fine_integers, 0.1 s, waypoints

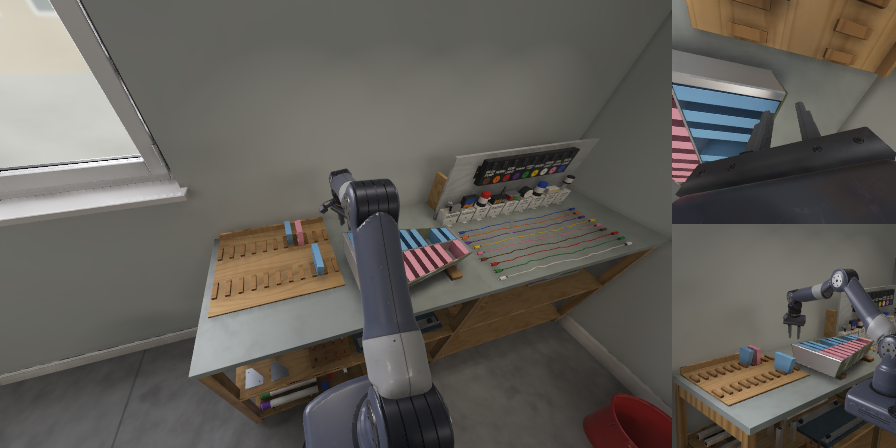R 682 -92 157, 8 -14 -99, 87 50 0, 35. Base. Camera 24 131 760, 73 -20 -65, -26 -97 0
68242,-9196,15667,15068,25935,-1263,3482,0,0,0

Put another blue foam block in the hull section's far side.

71914,-877,15680,8537,27610,-1104,3482,7,-71,0
